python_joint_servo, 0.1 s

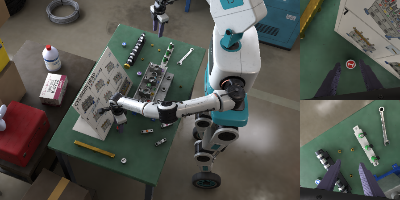R joints 70 71 -66 108 -94 97 -1, 420 -376 971, 0 0 -100, -58 81 0, 50. L joints 92 25 -123 61 109 -63 60, 581 232 840, 0 0 -100, 49 -87 0, 50. Torso joints 402. Base. Camera 401 1168 2517, 1 -56 -83, -100 -8 4
right.servo_j([1.230, 1.245, -1.153, 1.878, -1.647, 1.690, -0.014])
right.gripper.move(0.050)
left.servo_j([1.610, 0.430, -2.151, 1.059, 1.908, -1.107, 1.053])
left.gripper.move(0.050)
torso.move(0.402)
base.move(0.000, 0.000, 0.000)

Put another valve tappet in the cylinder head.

left.servo_j([1.595, 0.421, -2.147, 1.038, 1.906, -1.102, 1.047])
base.move(0.000, 0.000, 0.001)
